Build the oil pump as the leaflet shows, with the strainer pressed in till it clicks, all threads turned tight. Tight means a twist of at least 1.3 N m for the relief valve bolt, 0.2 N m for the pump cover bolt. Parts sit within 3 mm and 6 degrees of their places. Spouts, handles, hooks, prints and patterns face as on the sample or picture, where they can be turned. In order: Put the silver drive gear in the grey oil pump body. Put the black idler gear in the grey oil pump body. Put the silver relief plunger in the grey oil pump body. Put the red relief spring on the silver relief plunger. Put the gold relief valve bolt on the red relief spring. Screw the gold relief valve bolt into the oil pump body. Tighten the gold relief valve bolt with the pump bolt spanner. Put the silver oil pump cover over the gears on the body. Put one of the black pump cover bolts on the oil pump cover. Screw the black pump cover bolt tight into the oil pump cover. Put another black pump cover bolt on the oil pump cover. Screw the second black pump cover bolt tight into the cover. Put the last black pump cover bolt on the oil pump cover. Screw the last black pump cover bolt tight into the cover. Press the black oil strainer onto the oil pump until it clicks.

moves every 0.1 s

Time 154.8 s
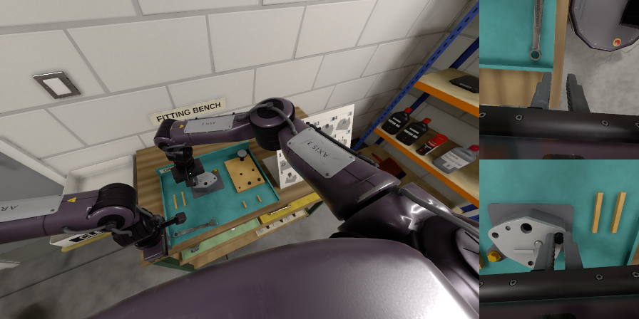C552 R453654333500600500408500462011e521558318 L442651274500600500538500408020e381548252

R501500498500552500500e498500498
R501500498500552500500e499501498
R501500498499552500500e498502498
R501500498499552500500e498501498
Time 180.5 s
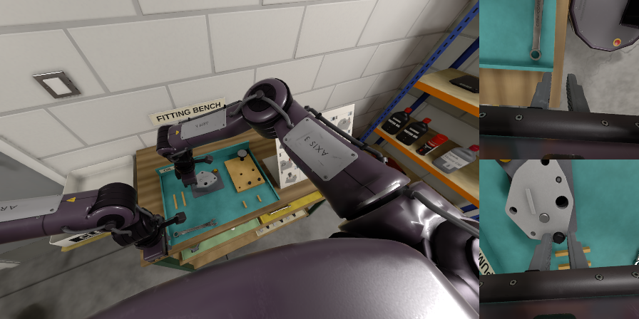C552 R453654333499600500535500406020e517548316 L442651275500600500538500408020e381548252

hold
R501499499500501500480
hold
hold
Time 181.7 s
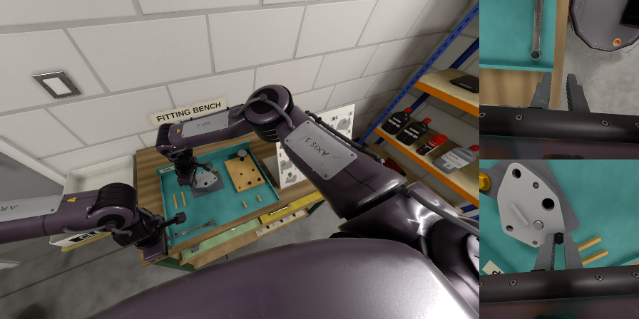C552 R453654333500600500495500400011e519552317 L442651275500600500538500408020e381548252

R502499498500550500500
R502499498500550500500
R502499498500550500500
R502499498500550500500e497508499
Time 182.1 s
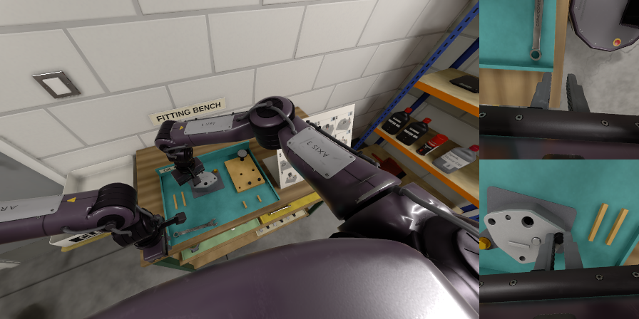C552 R453654333500600500420500440011e521558318 L442651274500600500538500408020e381548252

R501499498499550500500
R501499498499549500500e496504498
R501499498499550500500e495499498
R501500498499550500500e497501498
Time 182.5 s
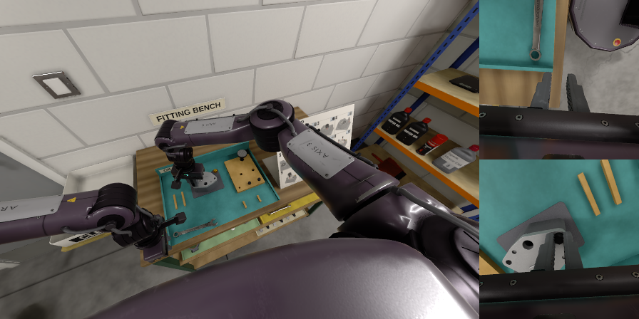C552 R453654333500600500401500513011e521559318 L442651275500600500538500408020e381548252

R501500498499550500500e497501498
R501501498499550500500e496503498
R501502498499550500500e497504498
R501502498499549500500e497504498
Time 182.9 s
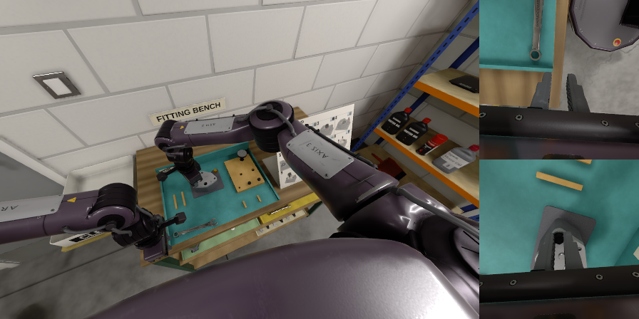C552 R453655333500600500431500572011e520560318 L442651275500600500538500408020e381548253

R500503498499546500500e499504497
R500504498499542501500e497504499
R500505498499535501500e497503499
R500506498499529501500e498506499
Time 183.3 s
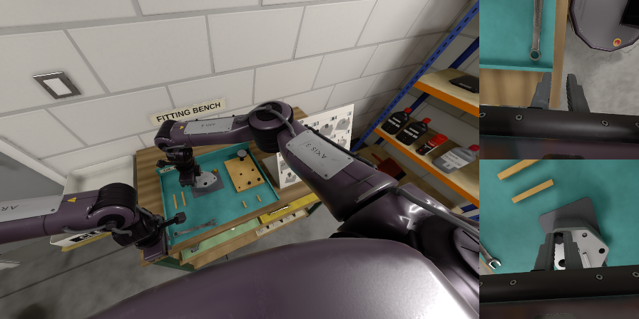C552 R453655334500600500496500600011e520560318 L442651275500600500538500408020e380548253

R500506498500522501500
R500507498500516500500
R500507499499509500500
hold
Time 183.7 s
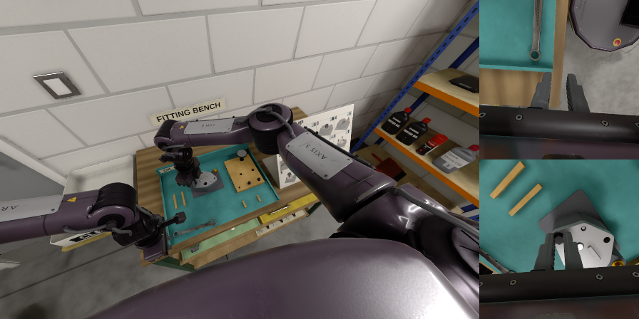C552 R452655334500600500519499598011e520561318 L442651275500600500538500408020e380548253

hold
hold
R500503499500500501500
R500500499500498501511e499497501
R500499498e500496500
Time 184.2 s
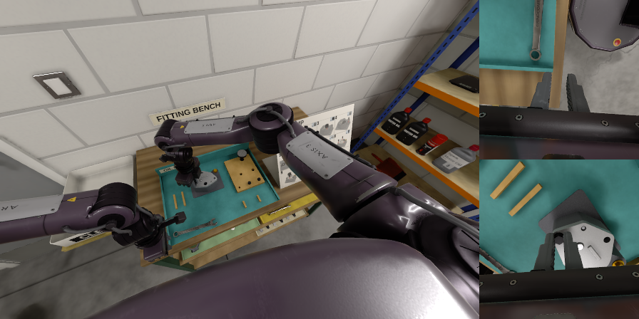C552 R453655333500600500520500598011e520560318 L442651275500600500538500408020e381548253

hold
hold
R502498500500499500500
R502490500e498491500
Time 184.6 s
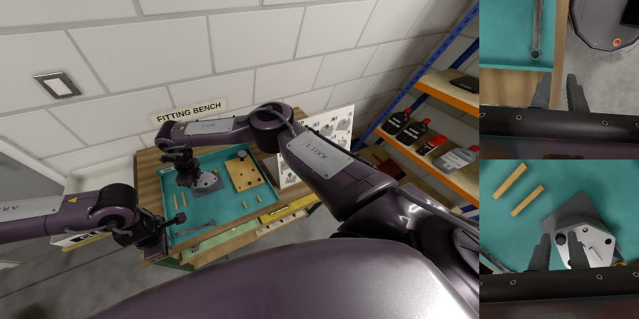C552 R453655333500600500518500598022e521560318 L442652275500600500538500408020e381548253

R504483500500500500506e501484502
R515483501500502500500e511480507
R529487503500503500500e525481511
R540496504500504501500e537491515
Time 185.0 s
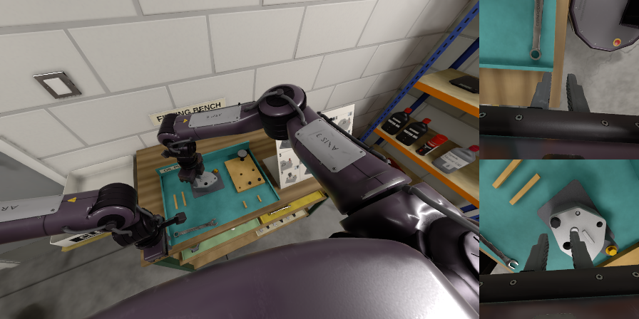C552 R459648334500600500520500598028e527552321 L442651275500600500538500408020e381548253

R548505505500505500500e541499514
R550508506500506500500e543503511
R549508506500506500500e542502508
R549509504499506500500
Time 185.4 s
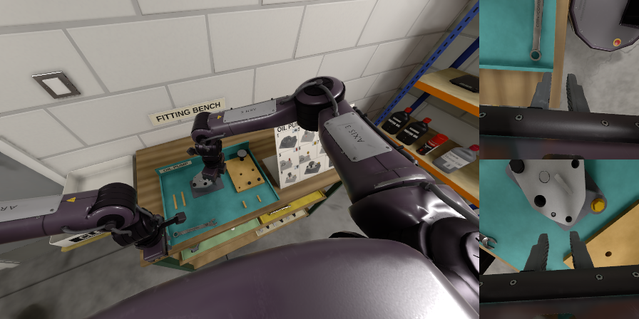C552 R480651337500600500529500596028e547551326 L442651275500600500538500408020e381548252

R549508504500506500500
R550508505500506500500
R549508506500505500500
R542508505500504500500
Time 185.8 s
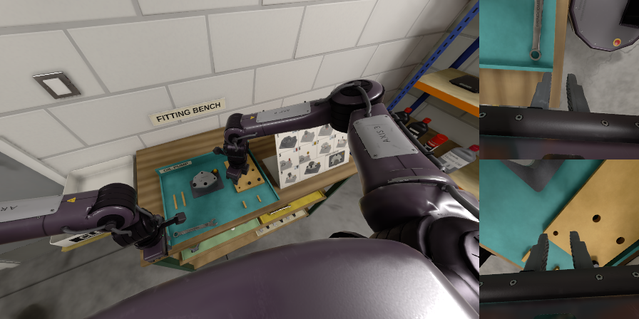C552 R501655339499600500537500593028e567552326 L442651275500600500538500408020e381548252

R534506503500504499500
R524504502500503499500
R514502501500502500500
hold
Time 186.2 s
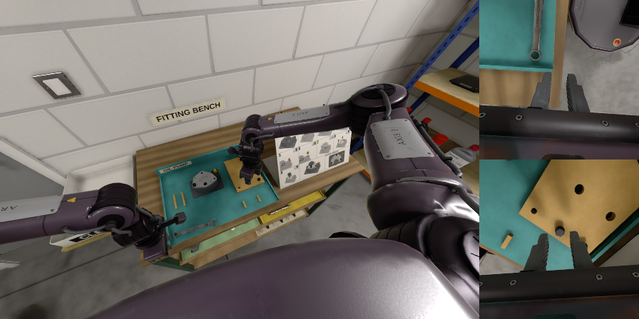C552 R512657341499600500541500591028e576553324 L442651275500600500538500408020e380548252

hold
R500499499
hold
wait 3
R499499500
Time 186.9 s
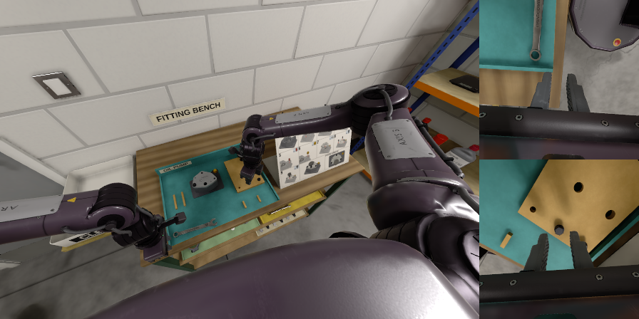C552 R513657341500600500542500591028e576553324 L442651275500600500538500408020e380548252

hold
hold
hold
R501510498
R501519498500501500500
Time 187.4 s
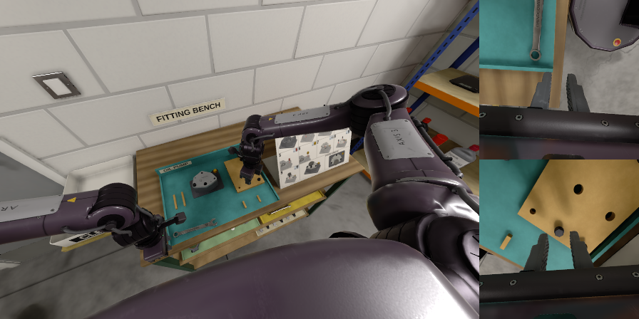C552 R512659341500600500542500591028e575554324 L442651275500600500538500408020e380548252

R501516499
R501509500
R500504499
hold
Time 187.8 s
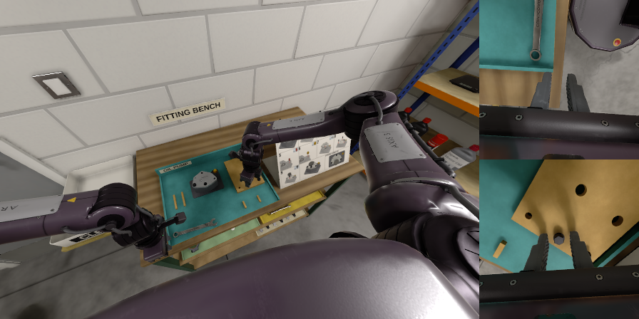C552 R512664341500600500542500591028e574557324 L442651275500600500538500408020e380548252

hold
R501499499500500500472
hold
hold
